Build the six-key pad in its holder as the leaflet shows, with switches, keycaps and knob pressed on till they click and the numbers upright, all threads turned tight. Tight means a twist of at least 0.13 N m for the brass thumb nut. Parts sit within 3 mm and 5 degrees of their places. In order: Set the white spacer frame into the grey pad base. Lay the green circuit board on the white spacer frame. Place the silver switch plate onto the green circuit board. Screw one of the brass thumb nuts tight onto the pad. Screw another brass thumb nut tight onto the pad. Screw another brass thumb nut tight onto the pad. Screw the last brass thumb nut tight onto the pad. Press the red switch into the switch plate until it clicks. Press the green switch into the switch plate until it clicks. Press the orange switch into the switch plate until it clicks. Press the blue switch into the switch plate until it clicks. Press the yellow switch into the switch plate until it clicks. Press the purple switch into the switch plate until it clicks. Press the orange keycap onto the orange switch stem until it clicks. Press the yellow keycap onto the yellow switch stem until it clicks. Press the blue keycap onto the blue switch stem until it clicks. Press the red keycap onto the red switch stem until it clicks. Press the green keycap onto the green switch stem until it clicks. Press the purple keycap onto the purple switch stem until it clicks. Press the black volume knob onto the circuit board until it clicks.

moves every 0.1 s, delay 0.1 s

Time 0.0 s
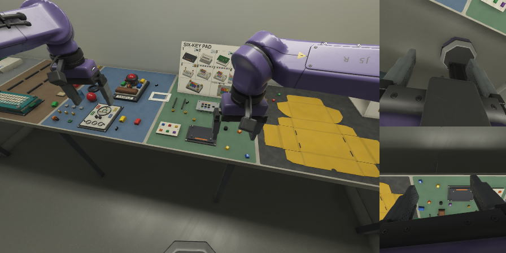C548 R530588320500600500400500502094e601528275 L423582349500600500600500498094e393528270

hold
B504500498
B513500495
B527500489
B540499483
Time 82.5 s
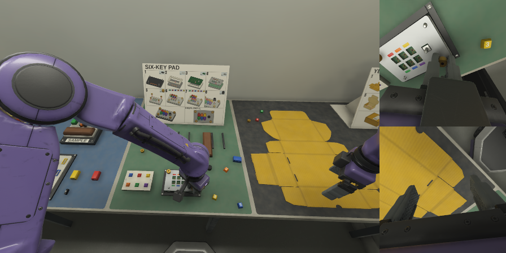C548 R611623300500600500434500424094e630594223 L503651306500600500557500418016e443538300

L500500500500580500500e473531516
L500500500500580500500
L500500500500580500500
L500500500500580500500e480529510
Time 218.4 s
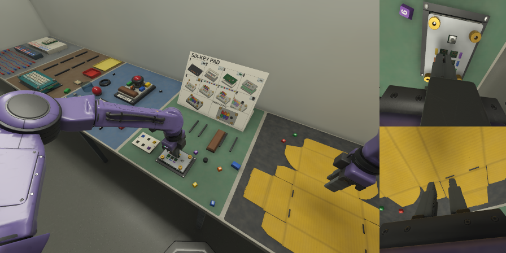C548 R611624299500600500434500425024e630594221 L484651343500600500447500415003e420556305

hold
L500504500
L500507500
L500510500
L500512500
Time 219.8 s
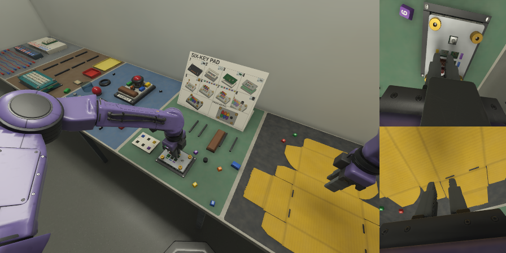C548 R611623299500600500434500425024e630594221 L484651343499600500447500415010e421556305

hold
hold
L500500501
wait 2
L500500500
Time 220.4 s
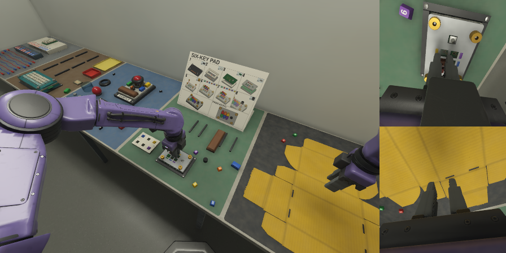C548 R611623299500600500434500425024e630594221 L484652343499600500447500415010e421556305

hold
L499498500
L498491501
L493483504
L480481514e483496494
L464483524e474501492
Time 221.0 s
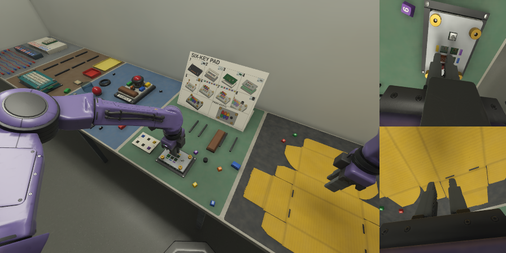C548 R611624299500600500434500425024e630594221 L482648345499600500447500415010e419554304

L448489535
L437494542500499499503
L432498545
L432501545
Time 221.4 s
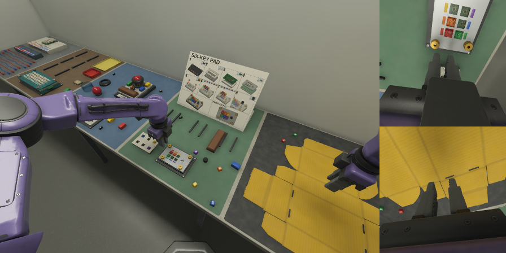C548 R611623299500600500434500425024e630594221 L465645357500600500448500415013e410556302

L437503541e484517497
L445506536e489519499
L458508528
L469511520500500501503
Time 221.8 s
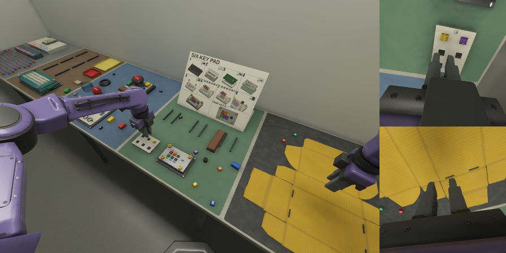C548 R611623299500600500434500425024e630594221 L446646369501600500448500415013e406562301

L483508511
L492505506
hold
hold
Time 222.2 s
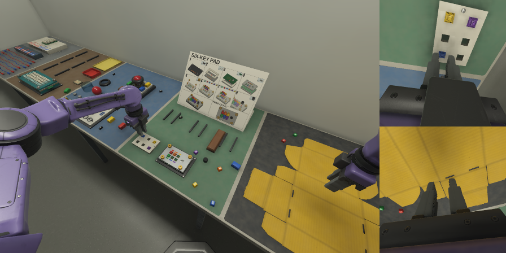C548 R611623299500600500434500425024e630594221 L442648372500600500448500415016e406564302

hold
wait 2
L501506499500500500493
L503513498
L503517498
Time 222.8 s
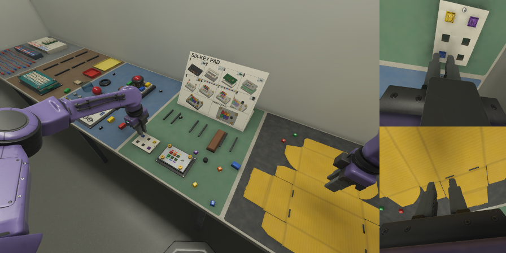C548 R611623299500600500434500425024e630594221 L442649372500600500448500415008e406564302

L502516499
L501511500
L500506500
L500502500
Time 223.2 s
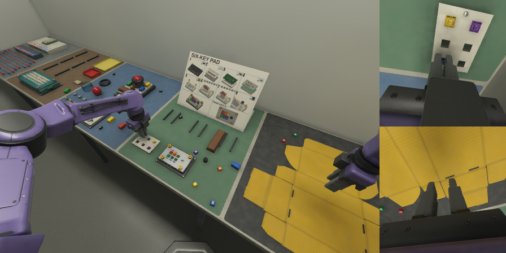C548 R611623299500600500434500425024e630594221 L443654371500600500448500415008e407567303

hold
L500500500500500500493
hold
L500500500
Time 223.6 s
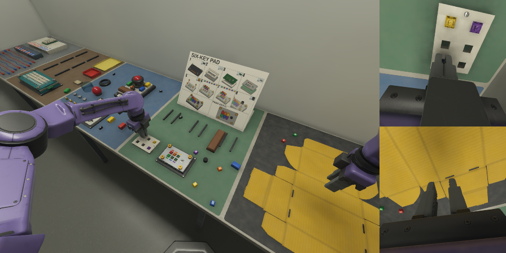C548 R611623299500600500434500425024e630594221 L443654371500600500448500415003e407567303

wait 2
L500491499
L503482497
L515475487
L529475475
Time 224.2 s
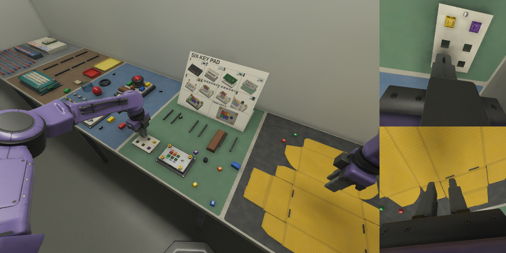C548 R611623299500600500434500425024e630594221 L443651371500600500448500415003e407564302

L544480463500500500500e498479495
L554487455
L560494450
L562499448
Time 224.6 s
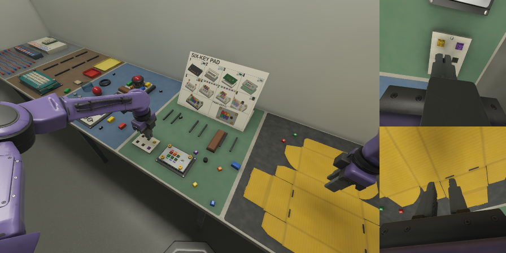C548 R611623299500600500434500425024e630594221 L457645360500600501448500415003e407557301

L559501450e520487505
L553502454
L543502463
L532501473
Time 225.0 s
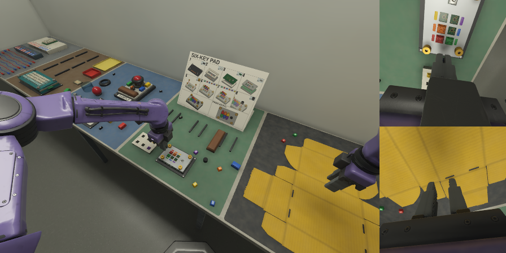C548 R611623299500600500434500425024e630594221 L473645346500600501448500415003e412553302

L519501484
hold
hold
L501500499
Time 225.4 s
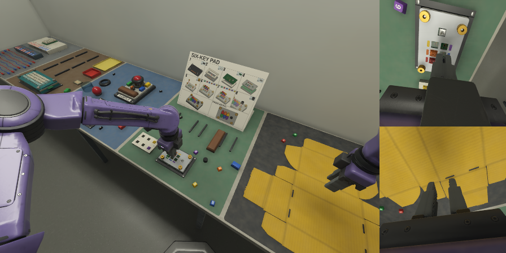C548 R611623299500600500434500425024e630594221 L481646339500600500448500415003e416552303

hold
hold
L500505499
L500510499
L500513500
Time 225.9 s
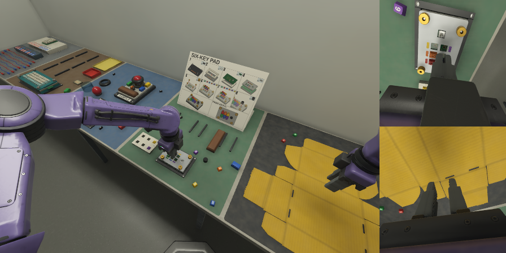C548 R611623299500600500434500425024e630594221 L482647339500600500448500415003e417552303

L500512500
L500509500
L499506500
L499504500
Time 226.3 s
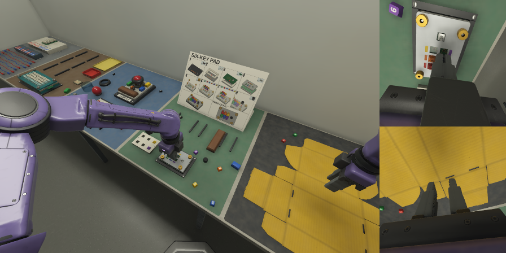C548 R611623299500600500434500425024e630594221 L482650339500600500448500415003e417554304

hold
L499502500
L499501499
L500501499
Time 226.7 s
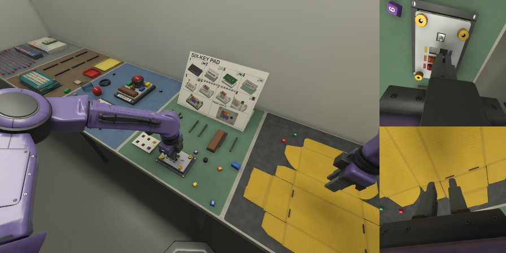C548 R611623299500600500434500425024e630594221 L481651339500600500448500415003e417554304

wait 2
L500501500
hold
L500501500
L500501500
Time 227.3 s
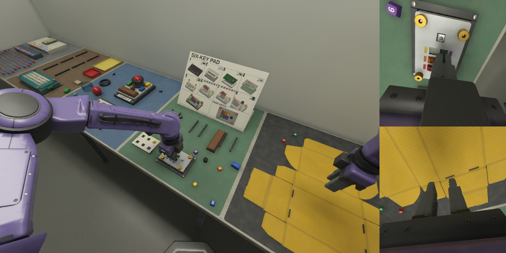C548 R611623299500600500434500425024e630594221 L482651339500600500448500415003e418554304

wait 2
L500504500
L500507500
L500510500
L500512500e499508502
Le498510502
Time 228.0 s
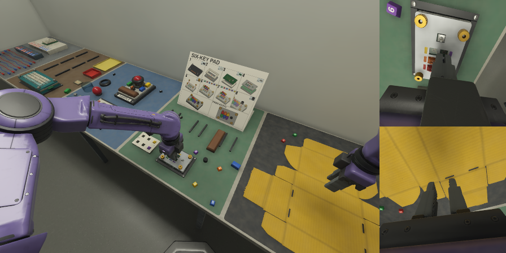C548 R611623300500600501434500425024e630594222 L482652340500600501448501415003e418554305

hold
hold
hold
L500506500
L500501499499500499510
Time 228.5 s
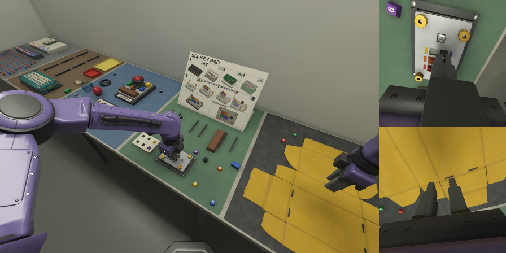C548 R611623300500600501434500425024e630594222 L482652340500600501448501415003e418556305

L500499499499500499507
hold
hold
hold
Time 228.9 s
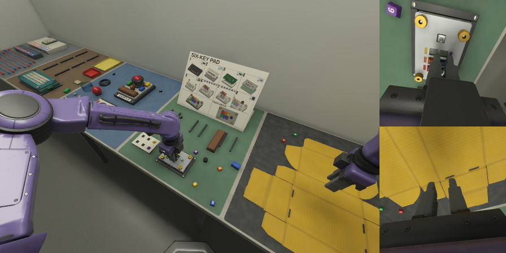C548 R611623299500600500434500425024e630594221 L482651339500600500448500415010e417555304

hold
hold
L499491502
L496484504
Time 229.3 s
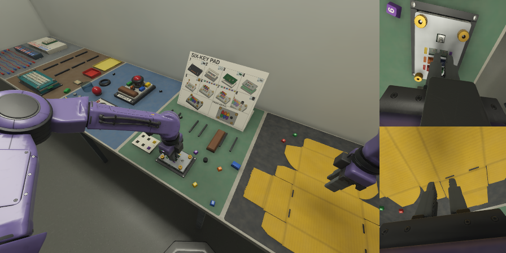C548 R611623299500600500434500425024e630594221 L482651339500600500448500415010e417555304

L485480514
L473483525500500500503
L460488538500500500503
L452494546e481511496
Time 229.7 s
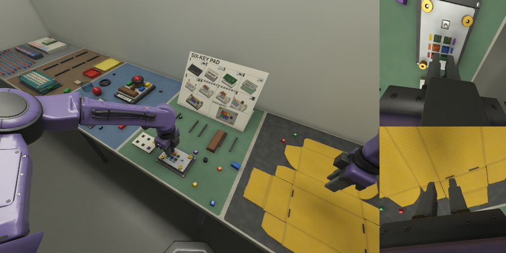C548 R611623299500600500434500425024e630594222 L475645346500600500448501415013e413553302

L451500547e484516498
L455504543e489517500
L465508533e494515501
L476511523500500501503e498513502
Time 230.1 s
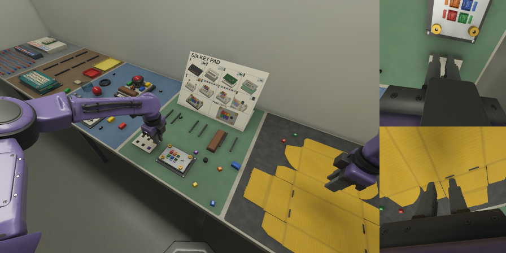C548 R611623299500600500434500425024e630594221 L462645358501600500448500415013e409557302

L486509512
L494506506
L498502502
hold
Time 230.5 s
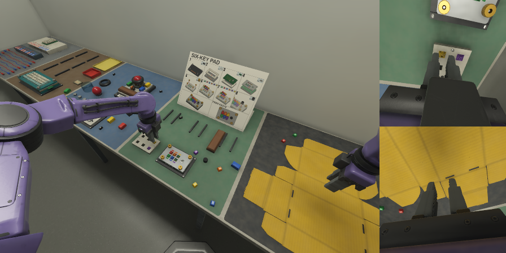C548 R611624299500600500434500425024e630594221 L457648362500600500448500415016e409561302

hold
L501507499501500500493
L502514498
L503518498
L502517499
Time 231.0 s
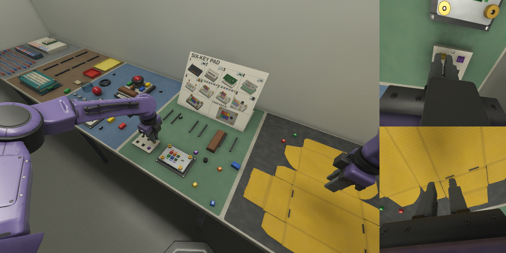C548 R611624299500600500434500425024e630594221 L458651362500600500448500415008e409561303

L501511500
L500506500
hold
hold
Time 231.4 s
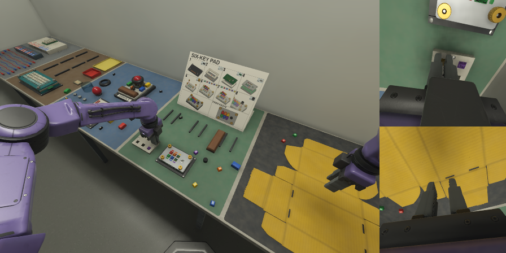C548 R611624299500600500434500425024e630594221 L458654362500600501448500415008e410563303

hold
L500500500500500500492
hold
hold
hold
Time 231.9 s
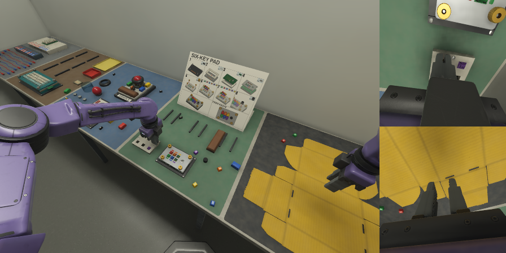C548 R611624299500600500434500425024e630594221 L458654362500600501448500415003e410563303

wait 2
L501491499
L503481497
L515474489
L529473479e504483498
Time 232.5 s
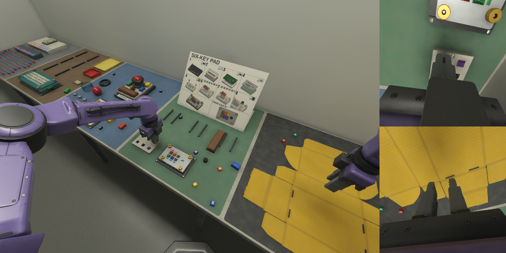C548 R611624299500600500434500425024e630594221 L459650361500600501448501415003e410560302

L546481467
L556489460
L559496458
L555500460
